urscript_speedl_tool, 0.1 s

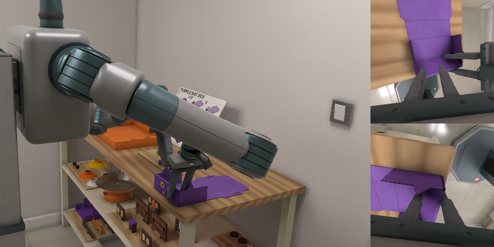R 3 589 1269, -21 94 27, -84 -3 -54, 43. L -37 510 1364, 21 92 -33, 50 -39 -78, 33. Base. Camera 1482, 1 25 97, 100 -6 0

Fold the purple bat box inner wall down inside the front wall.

speedl(in_tool([-0.001, 0.006, -0.009, 0.00, 0.01, -0.04]), a=5) # right
rq_move(214) # right
speedl(in_tool([-0.025, 0.034, 0.050, 0.02, 0.00, 0.04]), a=5) # left
rq_move(223) # left
set_base([0.000, 0.000, 0.00])
